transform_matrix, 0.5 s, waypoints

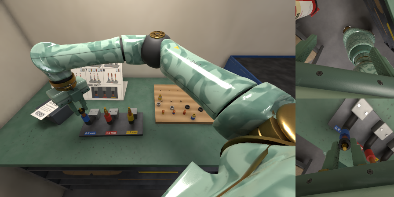R 562 -51 153, 0 0 -100, 26 -97 0, 24. L 383 290 298, 0 0 -100, 0 -100 0, 110. Base. Head -40 44. Camera 156 -53 513, 55 -46 -69, -64 -77 0
right matrix: 0.966 0.257 -0.001 0.562 0.257 -0.966 0.002 -0.051 -0.001 -0.002 -1.000 0.153; gripper: 0.024
left matrix: 1.000 0.001 -0.001 0.383 0.001 -1.000 -0.001 0.290 -0.001 0.001 -1.000 0.298; gripper: 0.110
base: 0.000 0.000 0.000
head: -0.698 0.766

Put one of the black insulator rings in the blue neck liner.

right matrix: 0.966 0.259 -0.002 0.563 0.259 -0.966 0.001 -0.052 -0.001 -0.002 -1.000 0.136; gripper: 0.000
